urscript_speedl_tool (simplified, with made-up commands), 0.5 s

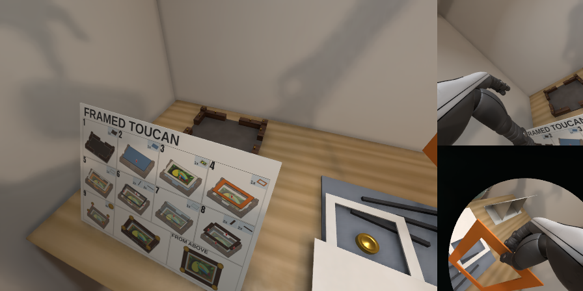R 436 84 215, 11 99 -1, -99 11 8, 0, tips 16 39 124, 24 52 125, 9 51 124. L -175 -17 204, 2 95 30, -6 30 -95, 96, tips 15 12 123, 21 -106 124, 4 -106 125. Base. Head 3 44. Camera 465, 0 70 72, 100 0 0

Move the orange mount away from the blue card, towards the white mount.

right: speedl(in_tool([0.000, 0.000, 0.000, 0.00, 0.00, 0.00]), a=5)
right: rq_move(255)
right: set_thumb([0.000, 0.000, 0.000])
right: set_index([0.000, 0.000, 0.000])
right: set_middle([0.000, 0.000, 0.000])
left: speedl(in_tool([0.000, 0.000, 0.000, 0.00, 0.00, 0.00]), a=5)
left: rq_move(0)
left: set_thumb([0.000, 0.000, 0.000])
left: set_index([0.000, 0.000, 0.000])
left: set_middle([0.000, 0.000, 0.000])
set_base([-0.004, -0.004, -0.006])
set_head([0.00, 0.00])
